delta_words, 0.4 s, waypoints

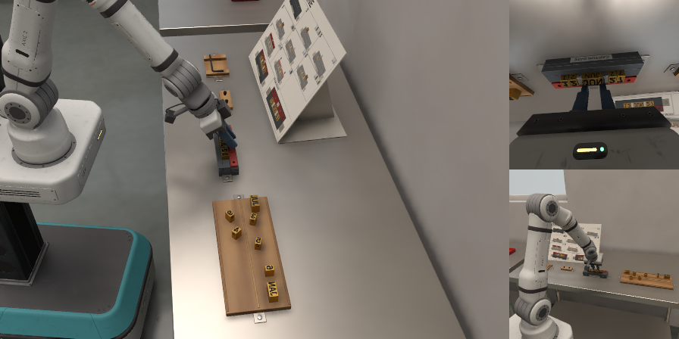R -34 907 1039, 49 87 7, -15 0 99, 21. Base. Camera 955, 2 70 72, 100 -3 0

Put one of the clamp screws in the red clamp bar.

R right 1 up 15 tipnear 15 ccw 25 tipright 2 close 1 B500500500
